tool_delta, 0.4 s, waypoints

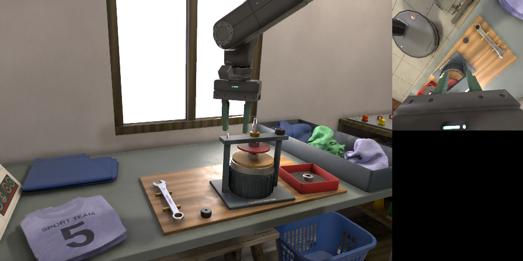R 105 181 672, 1 100 0, -92 1 39, 42. Base. Camera 423, 0 28 96, 100 -2 0

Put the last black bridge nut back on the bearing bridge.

R554534576499500409500 B500500500
